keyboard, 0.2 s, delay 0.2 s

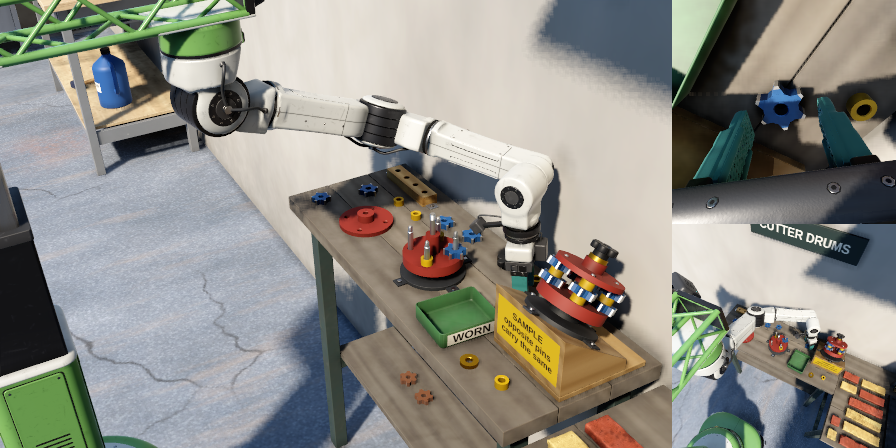R 307 953 1280, 8 100 -3, 34 0 94, 60. Base. Camera 990, -3 52 85, 100 7 0

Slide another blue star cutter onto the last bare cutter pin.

> f7
